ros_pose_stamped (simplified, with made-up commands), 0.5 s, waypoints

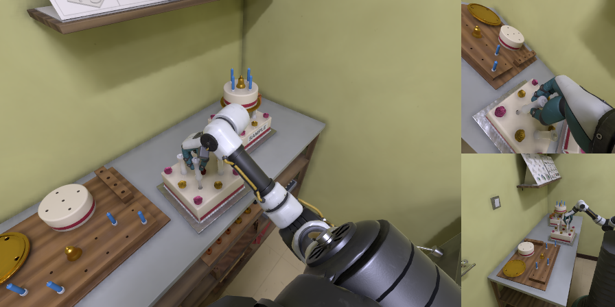R 479 -289 209, 3 2 -100, 92 39 3, 9, tips 15 32 124, 24 57 126, 6 54 125, -10 43 56, -22 42 51. Base. Head -41 44. Camera 53 -59 717, 54 -47 -70, -66 -76 0
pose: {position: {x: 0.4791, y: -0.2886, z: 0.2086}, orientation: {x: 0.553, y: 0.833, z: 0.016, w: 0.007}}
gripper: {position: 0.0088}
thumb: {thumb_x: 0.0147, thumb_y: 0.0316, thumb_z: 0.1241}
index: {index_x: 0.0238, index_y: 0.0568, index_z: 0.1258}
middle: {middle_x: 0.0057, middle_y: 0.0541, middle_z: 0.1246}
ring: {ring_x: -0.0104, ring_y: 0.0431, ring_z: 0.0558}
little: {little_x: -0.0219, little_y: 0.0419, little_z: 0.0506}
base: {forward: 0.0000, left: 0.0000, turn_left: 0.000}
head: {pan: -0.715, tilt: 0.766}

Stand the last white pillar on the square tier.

pose: {position: {x: 0.4791, y: -0.2890, z: 0.1948}, orientation: {x: 0.551, y: 0.834, z: 0.018, w: 0.008}}
gripper: {position: 0.0000}
thumb: {thumb_x: 0.0178, thumb_y: 0.0478, thumb_z: 0.1190}
index: {index_x: 0.0209, index_y: 0.0432, index_z: 0.1205}
middle: {middle_x: 0.0056, middle_y: 0.0489, middle_z: 0.1222}
ring: {ring_x: -0.0107, ring_y: 0.0434, ring_z: 0.0556}
little: {little_x: -0.0212, little_y: 0.0411, little_z: 0.0513}
head: {pan: -0.701, tilt: 0.761}
